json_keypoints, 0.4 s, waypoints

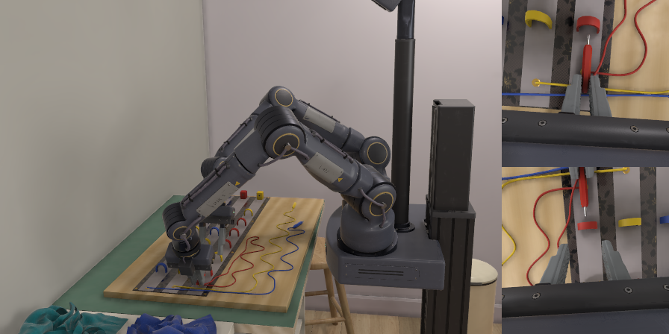R 478 207 879, 1 36 -93, 100 -2 1, 41. L 484 321 845, -1 -48 -88, -100 2 0, 10. Base. Camera 64 1595 1478, 20 -95 -25, -98 -20 -3
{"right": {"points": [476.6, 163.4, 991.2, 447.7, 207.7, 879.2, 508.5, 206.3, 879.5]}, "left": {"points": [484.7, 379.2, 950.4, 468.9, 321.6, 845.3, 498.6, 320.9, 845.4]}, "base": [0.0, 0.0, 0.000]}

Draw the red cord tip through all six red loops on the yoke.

{"right": {"points": [481.2, 169.2, 966.1, 452.0, 214.5, 854.7, 512.7, 213.2, 854.7]}, "left": {"points": [484.9, 340.4, 947.7, 473.6, 282.6, 842.5, 494.7, 282.2, 842.6]}}
